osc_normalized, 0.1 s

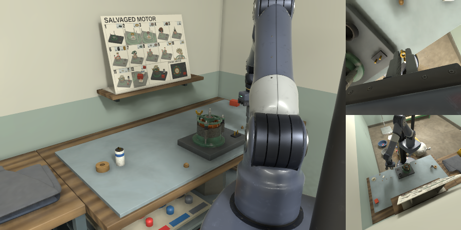R 229 -502 90, 0 -1 -100, -65 -76 1, 12. Base. Camera -24 585 514, 46 -82 -35, -87 -49 0

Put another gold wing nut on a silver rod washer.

[0.055, 0.077, 0.094, 0.000, 0.000, 0.000, 0.99, 0.000, 0.000, 0.000]
